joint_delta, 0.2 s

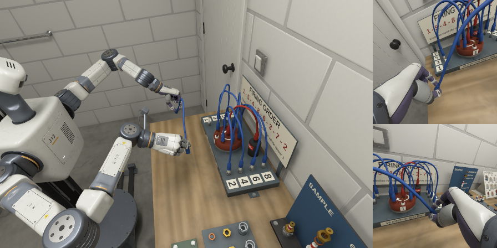R joints 92 34 -87 112 29 -81 116, 640 -64 1001, 52 33 -79, 82 -47 34, 3, tips 15 33 124, 16 58 126, 6 45 63, -10 43 55, -22 42 51. L joints 112 58 -107 112 64 -61 83, 599 232 961, 15 -25 -96, -96 -27 -8, 3, tips 17 -34 124, 16 -57 126, 7 -46 63, -10 -43 55, -22 -42 51. Torso joints 578. Base. Camera 682 -582 1580, -4 74 -67, 99 -3 -10

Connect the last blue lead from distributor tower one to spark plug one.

R483434519420469491574497t504517494i503483493m500500500r500500500l501500500 L476477516422532574499497t501483494i503517493m500500500r500500500l500500500
